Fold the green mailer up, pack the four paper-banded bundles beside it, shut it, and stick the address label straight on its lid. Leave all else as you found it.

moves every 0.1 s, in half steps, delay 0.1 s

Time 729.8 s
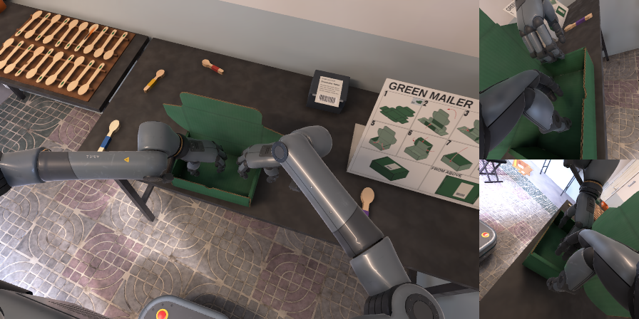C561 R512692343501600499405501531050t516514623i527580624m506580624r484580621e562637251 L475707353500600499405500468048t517486624i526421624m506421625r485421621e365647316

R567470481481532501500 L500564496
R561474487483532502500 L501540494
R549482498484530504500 L499522495
R542492511483530506500e484498539
R538496517483532506500 Lt501498500
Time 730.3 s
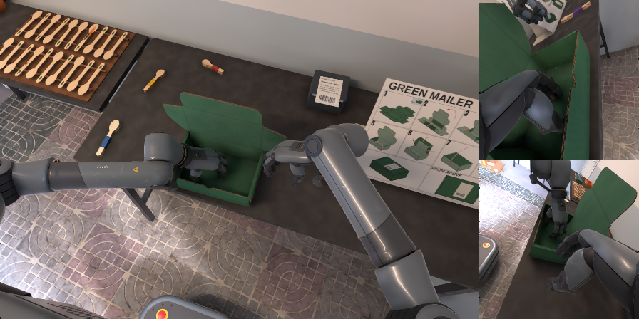C561 R527685339495598483417506556050t516514623i527580624m506580624r484580621e566631245 L475717353500600500405500468049t516487624i526421624m506421625r485421621e367653314

R540494518484532507500
R538494515484530507500 Lt501497500
R534494517485530510500 Lm500499500
R527498520489530515500 Lt501496500
R521502524492530518500
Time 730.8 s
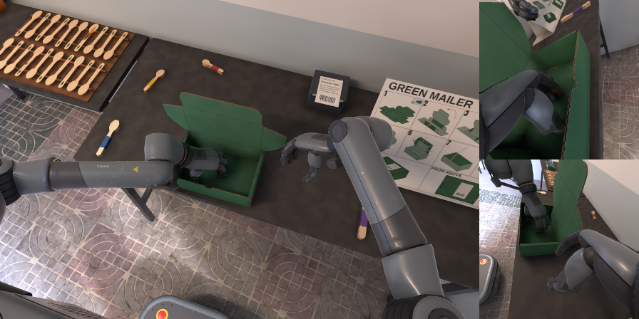C561 R536683344480594471436510576050t516514623i527580624m506580624r484580621e565629247 L475717353499600500405499468050t516487623i526421624m506421624r485421621e367653314

R518504524492530518500 Lt502496500
R520502525492528518500
R521502524493528519500 Lt502495500i500500501
R518502524493530519500
R519502523493530519500
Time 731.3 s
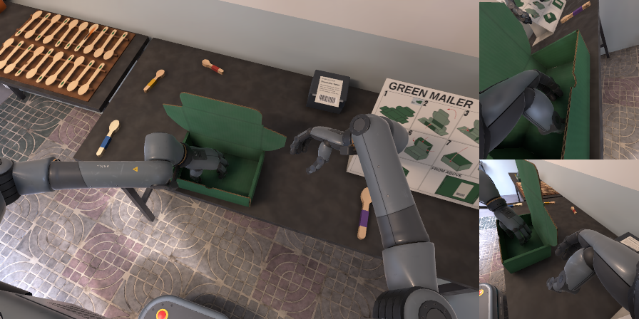C561 R541683351456586473458507590050t516514623i527580624m506580624r484580621e563632250 L475717353500600500405500468050t516487623i526421625m506421624r485421621e367653314

R519500523492530518500 Lt502494500
R519502523492530518500
R517502523496530519500
R508504523500530521500
R500506523502530520500e478516534 Lt502494500
